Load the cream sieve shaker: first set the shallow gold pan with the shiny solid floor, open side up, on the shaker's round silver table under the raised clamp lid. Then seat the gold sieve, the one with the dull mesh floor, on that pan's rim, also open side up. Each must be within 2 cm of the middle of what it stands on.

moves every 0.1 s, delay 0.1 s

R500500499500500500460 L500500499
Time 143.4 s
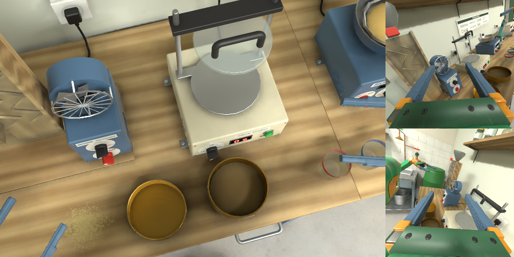C571 R559652303401507510508481598080e606675256 L436665272542507591588523458080e429695185

R497504497500500499460
R491510495499499496464
R481521490498497492500
R471532485498495488500
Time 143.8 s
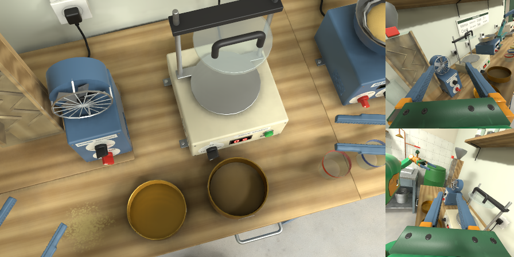C571 R556656301401512508506482598034e606678256 L436665272542507591588523458080e429695185

R465539481498494487500
R462541480497494487500
R461542479497494488500
R461541479497493489500
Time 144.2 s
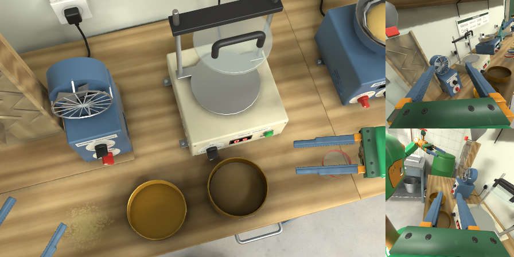C571 R540673294405530500495485599034e605685254 L436665272542507591588523458080e429695185

R461541479497493490500
R461540479497494491500
R461540479497495493500
R461539479497496494500
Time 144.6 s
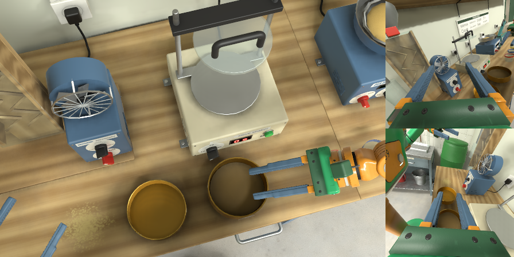C571 R523689286410541490485491598034e603688255 L436665272542507591588523458080e429695185

R461539481498496495500
R461539481498497495500
R461538481498497496500
R461538481498497496500
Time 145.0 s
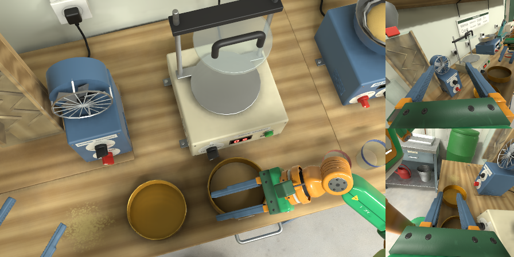C571 R506706278413547484479495598034e597695259 L436665272542507591588523458080e429695185

R461538482499498497500
R462538482499499497500
R465536483499499498500
R470531486499499498500
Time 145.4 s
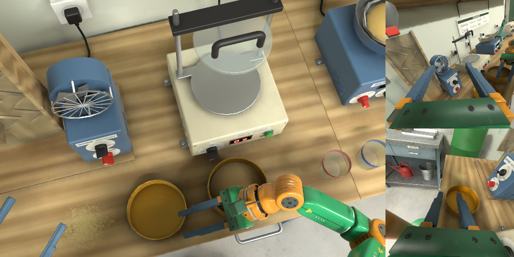C571 R490721271415549480476499597034e585706261 L436665272542507591588522458080e429695185

R478523490
R487515493
R494509496500500499500
hold
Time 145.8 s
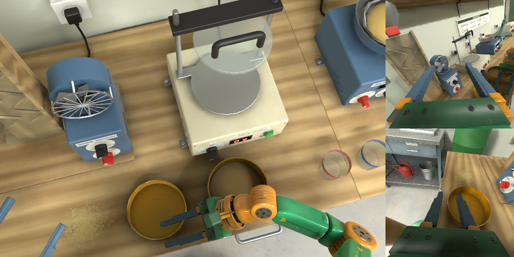C571 R483729268416551479476500597034e579710260 L436665272542507591588522458080e429695185

R501501499
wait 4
R502500499
hold
hold
R501501499
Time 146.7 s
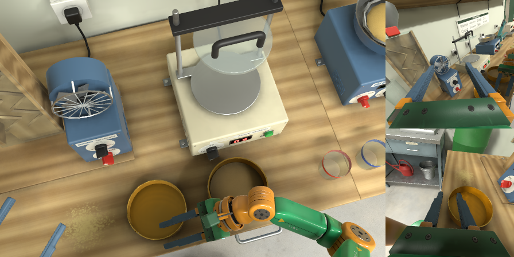C571 R483729268416551479476500597034e579710260 L436665272542507591588522458080e429695185

R499505499
R496510498
R493518498
R491524497
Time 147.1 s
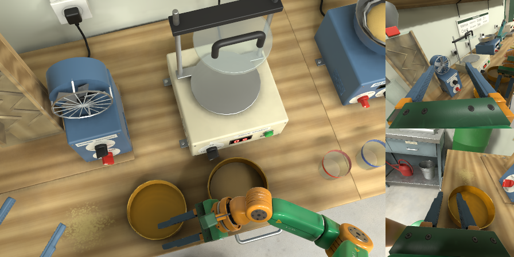C571 R481733267416551479476500597034e577711259 L436665272542507591588522458080e429695185

R491524498500501500500
R493520498
R497514498
R499508499500500500500
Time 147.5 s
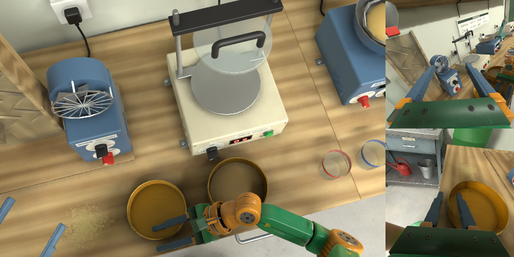C571 R477742267416551479476500597034e574714257 L436665272542507591588522458080e429695185

hold
R501501500
hold
R501500499500500500466
hold
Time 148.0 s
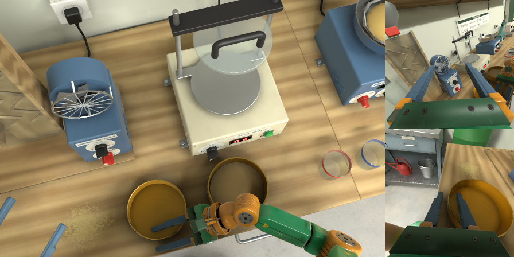C571 R477743267416551479476500597034e574714257 L436665272542507591588522458080e429695185

hold
hold
R501499500
R501493502
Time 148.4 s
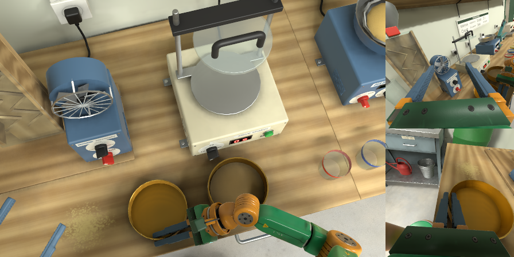C571 R477743267417551479476500597008e573714257 L436665272542507591588522458080e429695185

R502486505
R502481507
R502479508
R502480507
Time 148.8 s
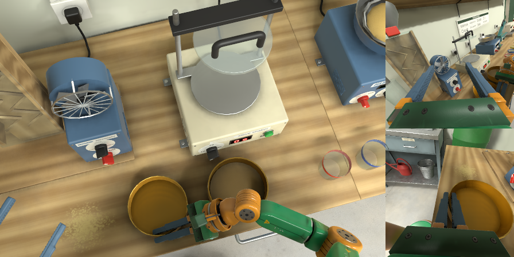C571 R478737269417551479476501597008e573712260 L436665272542507591588522458080e429695185

R502484506
R501490503
hold
hold
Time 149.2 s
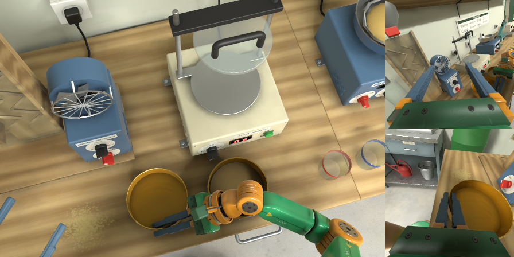C571 R478731271416551479476501597008e573711263 L436665272542507591588522458080e429695185

hold
R503493503
R505484508
R508472517501501500500
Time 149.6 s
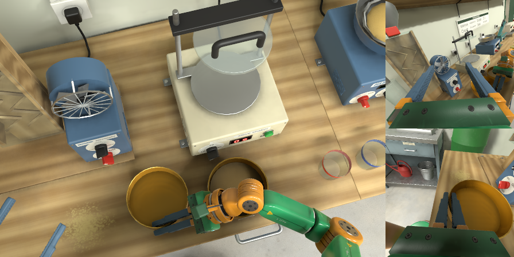C571 R478728273416551479476501597008e573710264 L436665272542507591588522458080e429695185

R511463525501502500500
R514459533501504501500
R516461538500506501500
R519468544500509501500
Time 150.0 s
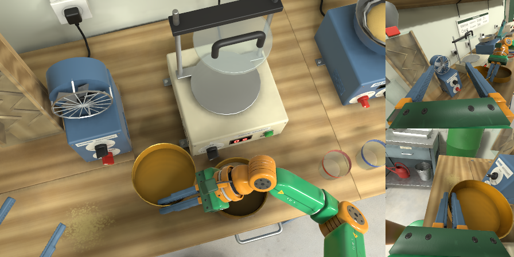C571 R484713286416551484481501598008e575702272 L436665272542507591588522458080e429695185

R522478549501512500500
R524487553501514500500
R525495555501515500500
R526501556501516500500
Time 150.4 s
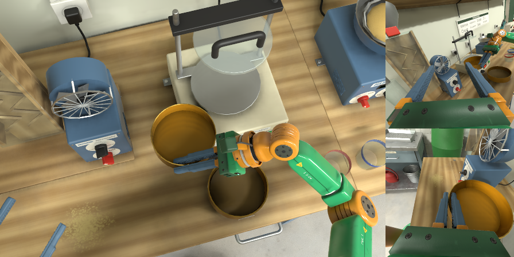C571 R493706307414551499499501600008e578697275 L436665272542507591588522458080e429695185

R526505557501517500500
R525507557501518500500
R524508554501518500500
R521508547501516499500
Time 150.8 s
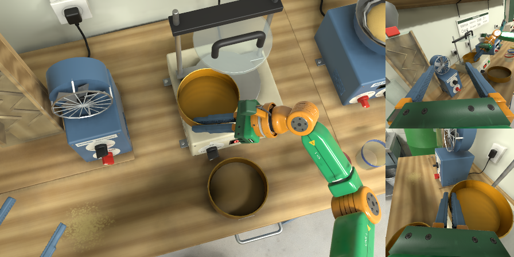C571 R503708330415550518522501598008e577694277 L436665272542507591588522458080e429695185

R518507538501514499500
R513506526501510499500
R509504516501507499500
R505503508
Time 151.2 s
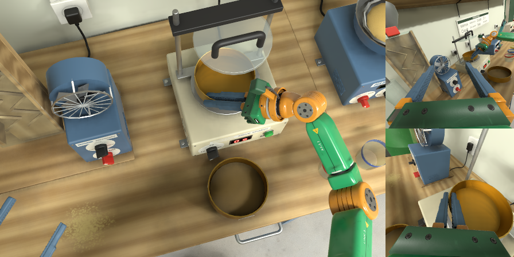C571 R508710343419551530536501593008e576693279 L436665272542507591588522458080e429695185

R502501502501501500500
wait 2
R501500499
hold
R501501499
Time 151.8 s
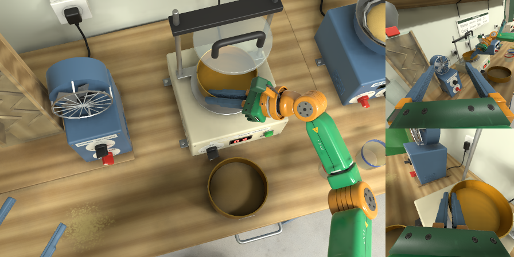C571 R508711343420551531536500593008e576693279 L436665272542507591588522458080e429695185

R501503499
R501505498
R501505498
R501505499
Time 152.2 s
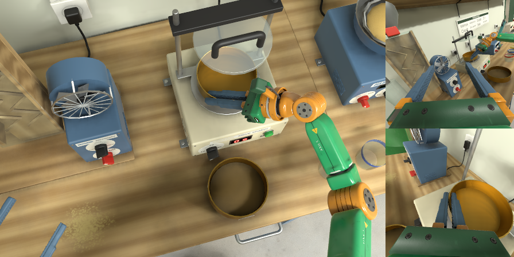C571 R509712343420551531536500593008e576694278 L436665272542507591588522458080e429695185

R501506499
R501506499
R501505499
R501499499
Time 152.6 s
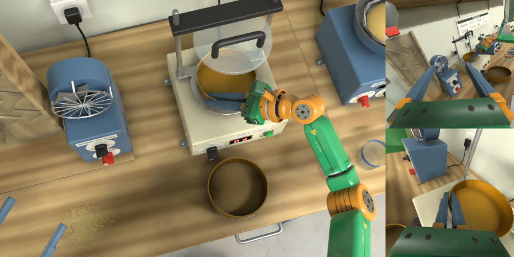C571 R508714343420551532536500593007e575694278 L436665272542507591588523458080e429695185

hold
hold
hold
hold
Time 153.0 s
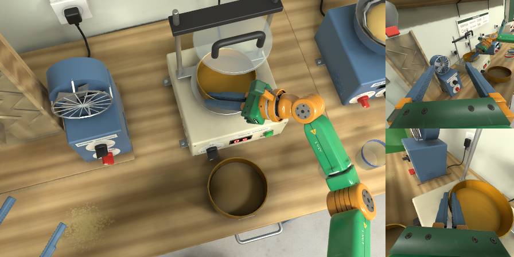C571 R509714343420551531536500593007e576694278 L436665272542507591588522458080e429695185

hold
R501500499500500500521
R501500499
hold
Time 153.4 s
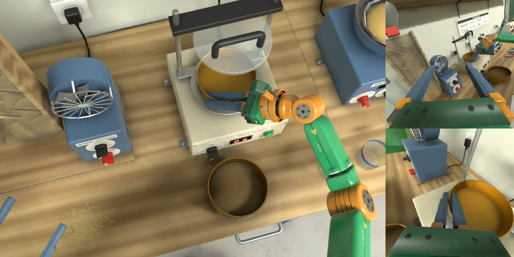C571 R509714343420551531536500593029e575694278 L436665272542507591588522458080e429695185

hold
hold
R504496497
R509491495
R517483492
